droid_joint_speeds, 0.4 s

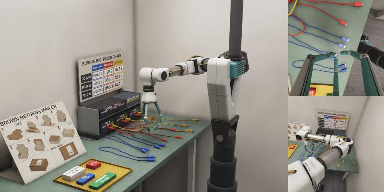R joints 77 41 -88 126 82 -88 -75, 439 -75 112, -7 5 -100, -93 34 9, 21, tips 0 -11 199, 21 12 200, -13 7 200. Torso joints 417. Base. Camera -510 1583 781, 50 -83 -25, -86 -51 0

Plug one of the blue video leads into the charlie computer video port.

[-0.12, -0.04, -0.20, 0.07, -0.29, 0.08, -0.40, 0.88, 0.000, 0.000, 0.000, 0.000, 0.000, 0.000, 0.000, 0.000, 0.000, 0.000, 0.000, 0.000, 0.000]
